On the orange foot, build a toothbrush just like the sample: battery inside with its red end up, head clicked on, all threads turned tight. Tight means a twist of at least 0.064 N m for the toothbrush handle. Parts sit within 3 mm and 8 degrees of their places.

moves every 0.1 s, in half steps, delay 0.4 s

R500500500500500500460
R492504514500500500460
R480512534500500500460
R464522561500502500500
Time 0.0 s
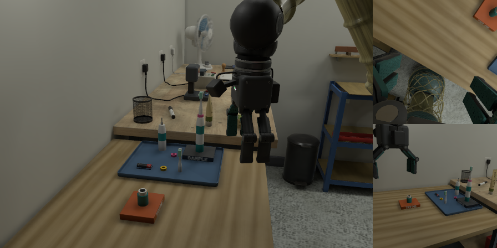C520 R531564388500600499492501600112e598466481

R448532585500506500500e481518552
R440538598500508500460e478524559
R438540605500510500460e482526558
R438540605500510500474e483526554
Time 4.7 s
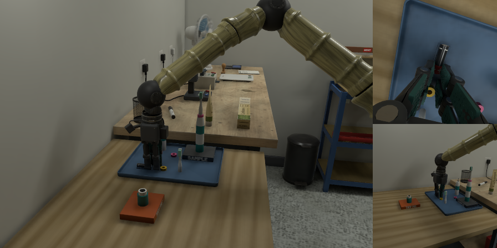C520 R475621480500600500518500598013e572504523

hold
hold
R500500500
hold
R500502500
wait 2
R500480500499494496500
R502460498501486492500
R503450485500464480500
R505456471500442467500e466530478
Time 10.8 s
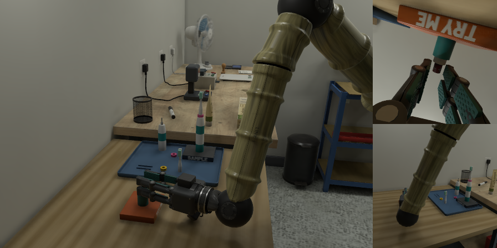C520 R478607424410500543457500410031e567498437

R502438544486528478500e530440574
R503442585475548462500e530438610
R504454611466556457500e520454633
R504470623460560458500e506476645
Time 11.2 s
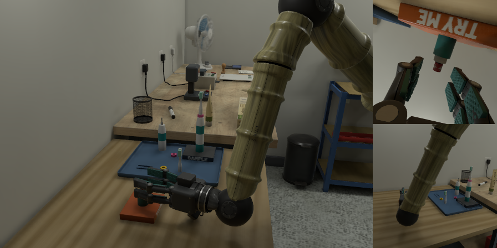C520 R478606424410501543457500410053e569497438

R503478628452562462500e499496653
R503484630449564466500e497512655
R505484629447564475500e502524656
R505484629444564482500e508532657
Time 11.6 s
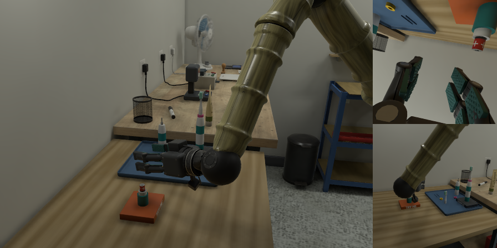C520 R478593440430529565432499427055e574485459

R505482627443562488500e517536653
R504482623444560494500e527540650
R504482623443562500500e539544649
R502482624442562506500e551548647
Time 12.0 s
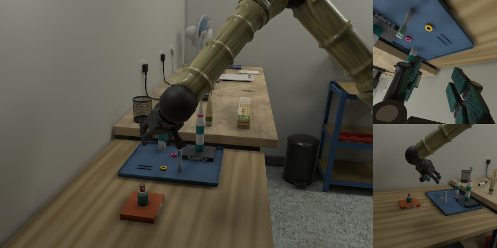C520 R479589467474567569406499466055e575487492

R501488618447552512500e560550640
R500496602454542516500e561552625
R500514565468524514500
R499528529483508507500
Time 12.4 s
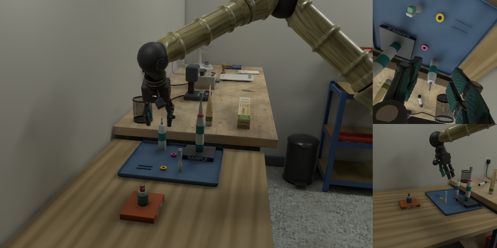C520 R480585495504593538401499513055e581495525

R499520504494500503500
hold
hold
hold
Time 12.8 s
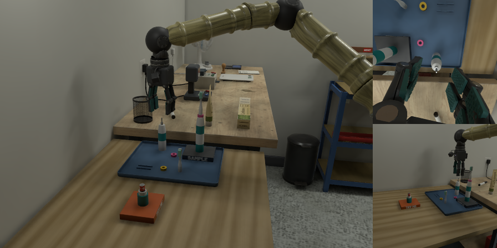C520 R480584517501600502410500543055e593506551

R500524500500500500487
R500544500
R500564500
R498572500e485526507
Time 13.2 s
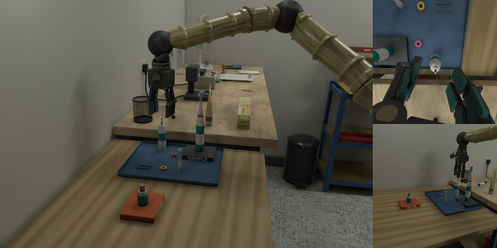C520 R480587518500600500410500543055e594508554

R498572500e485528507
R500562500e487524504
R502544500e491516504
R502528500e494510503
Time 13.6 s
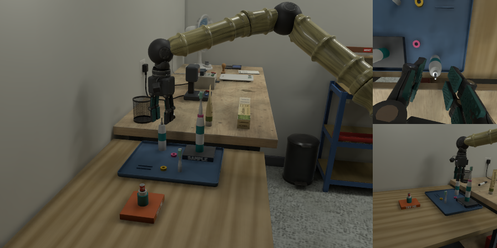C520 R480595518500600500410500543042e592510554

R502512498
hold
hold
R500498500500500500480
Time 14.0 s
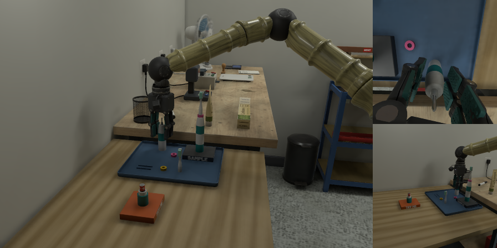C520 R479608518500600500410500544042e589515555

R500498500
hold
hold
hold
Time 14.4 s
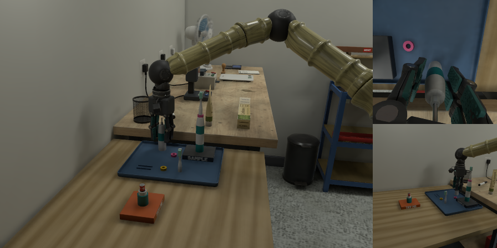C520 R480611518500600500410500544042e589516555

R502498498500500500494
hold
hold
R500498500
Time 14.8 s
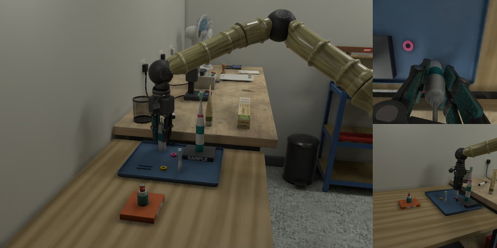C520 R480611518500600500410500544027e589516555

hold
hold
R500496498
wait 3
R502474498500496500500
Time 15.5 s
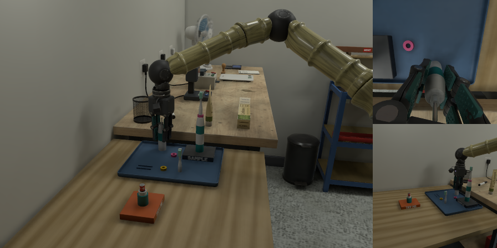C520 R480611518500600500410500544026e589516555

R501450492500490500500
R499440460500462500500
R496448423502432500500e486492480
R494462399502418500500e475498474
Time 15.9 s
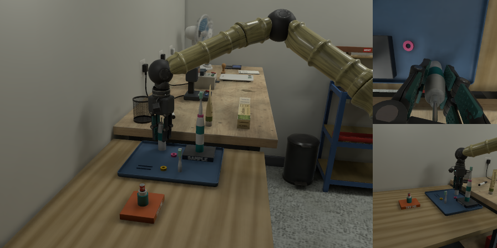C520 R480610518500600500410500543026e589516555

R495472393500414500500e468498467
R494474389500412500500e465498462
R496478387500412500500e462502460
R494480387498414500500e462504458
